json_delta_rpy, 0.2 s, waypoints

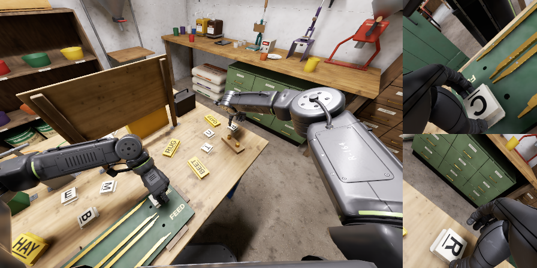R 681 -197 56, 0 0 -100, 67 -74 0, 56, tips 12 5 104, 18 74 105, 3 74 105, -10 75 102, -23 76 92. L 308 139 53, 0 0 -100, 72 69 0, 38, tips 13 -13 104, 19 -64 105, 5 -64 105, -9 -35 47, -18 -35 42. Base. Camera 135 -2 538, 69 -2 -72, -3 -100 0

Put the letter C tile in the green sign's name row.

{"right": {"position": {"x": -0.1, "y": 0.0, "z": 0.1}, "thumb": {"thumb_x": 0.1, "thumb_y": -0.2, "thumb_z": -0.1}, "index": {"index_x": 0.0, "index_y": 0.2, "index_z": 0.0}, "middle": {"middle_x": 0.0, "middle_y": 0.2, "middle_z": 0.0}, "ring": {"ring_x": 0.0, "ring_y": -0.2, "ring_z": 0.0}, "little": {"little_x": 0.4, "little_y": -0.2, "little_z": 0.1}}, "left": {"position": {"x": -2.4, "y": 2.1, "z": -9.5}, "rotation": {"roll": 0.0, "pitch": -0.4, "yaw": 0.0}, "grip": 0.29, "thumb": {"thumb_x": 2.8, "thumb_y": -30.8, "thumb_z": -9.2}, "index": {"index_x": -0.7, "index_y": 15.9, "index_z": -4.2}, "middle": {"middle_x": -0.4, "middle_y": 15.8, "middle_z": -5.0}, "ring": {"ring_x": -0.2, "ring_y": -0.2, "ring_z": -0.1}, "little": {"little_x": 0.3, "little_y": 0.0, "little_z": -0.1}}, "base": {"forward": 0.0, "left": -0.2, "turn_left": 0.0}}
